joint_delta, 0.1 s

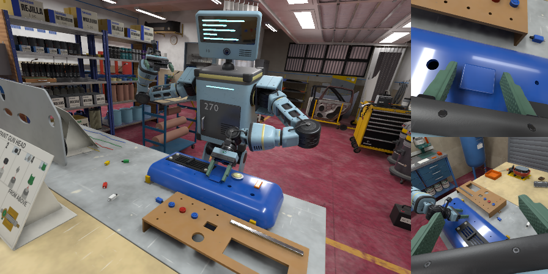R joints 58 61 4 135 -78 71 10, 345 -220 452, 57 77 -29, 81 -58 5, 110. L joints 76 49 -97 128 13 -78 -88, 453 191 41, 75 1 -67, 1 -100 0, 65. Torso joints 508. Base. Camera 1153 510 479, -83 -46 -33, -50 86 8

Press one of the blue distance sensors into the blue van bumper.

R499500500500500500500500 L505502503505508496497500 B500500500
